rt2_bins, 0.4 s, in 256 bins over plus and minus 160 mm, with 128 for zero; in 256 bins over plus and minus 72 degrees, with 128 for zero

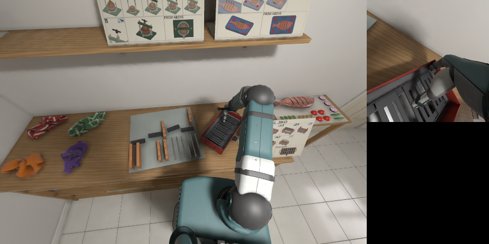R 688 -60 115, -16 2 -99, 98 -12 -16, 93, tips 15 -8 124, 21 98 127, 4 101 125. Base. Head 7 55. Camera 12 182 953, 57 7 -82, 12 -99 0

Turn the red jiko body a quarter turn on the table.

0 144 142 125 128 128 131 8 128 128 128 128 128 128 128 128 128 128 128 128 128 128
